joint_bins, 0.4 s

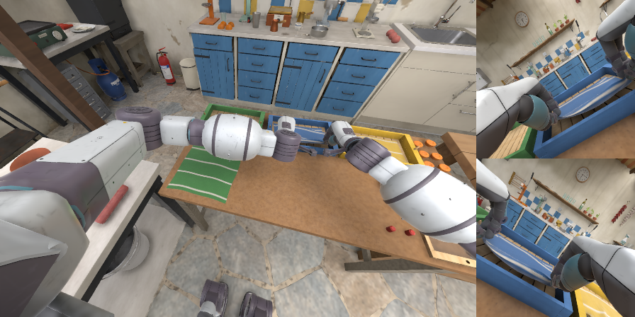R joints 62 55 -53 114 8 -51 63, 772 -241 63, 43 3 -90, 90 7 43, 0, tips 18 50 154, 26 63 155, 6 61 154. L joints 90 27 -90 109 2 -86 92, 750 -45 59, 41 3 -91, -91 -7 -42, 0, tips 19 -63 150, 31 -75 154, 6 -89 152. Torso joints 450. Base. Head 15 54. Camera 201 19 596, 56 15 -81, 26 -97 0

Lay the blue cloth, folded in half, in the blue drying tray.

125 129 129 130 126 128 130 0 128 128 128 128 128 128 128 128 128 126 128 128 130 126 126 129 0 128 128 128 128 128 128 128 128 128 128 128 128 128 128 128
